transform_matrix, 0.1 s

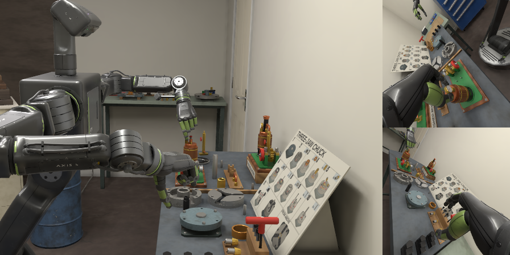R 362 -335 201, 28 30 -91, 61 68 41, 66, tips 15 6 124, 24 87 125, 7 87 125, -10 40 66, -21 39 59. L 391 407 159, 21 4 -98, -3 100 3, 10, tips 15 -29 125, 15 -64 125, 7 -45 67, -10 -42 59, -21 -41 53. Base. Camera 354 -1243 546, 3 98 -21, 100 -3 3
right matrix: -0.743 0.609 0.277 0.362 0.669 0.678 0.305 -0.335 -0.002 0.412 -0.911 0.201; gripper: 0.066; thumb: 0.015 0.006 0.124; index: 0.024 0.087 0.125; middle: 0.007 0.087 0.125; ring: -0.010 0.040 0.066; little: -0.021 0.039 0.059
left matrix: -0.977 -0.030 0.212 0.391 -0.022 0.999 0.037 0.407 -0.213 0.031 -0.976 0.159; gripper: 0.010; thumb: 0.015 -0.029 0.125; index: 0.015 -0.064 0.125; middle: 0.007 -0.045 0.067; ring: -0.010 -0.042 0.059; little: -0.021 -0.041 0.053
base: 0.000 0.000 0.000

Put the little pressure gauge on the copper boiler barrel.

right matrix: -0.743 0.609 0.277 0.362 0.669 0.677 0.305 -0.335 -0.002 0.412 -0.911 0.202; index: 0.024 0.088 0.125; little: -0.022 0.039 0.059
left matrix: -0.977 -0.029 0.212 0.391 -0.022 0.999 0.036 0.407 -0.213 0.030 -0.977 0.158; gripper: 0.009; thumb: 0.015 -0.028 0.125; middle: 0.007 -0.045 0.066; ring: -0.010 -0.041 0.059
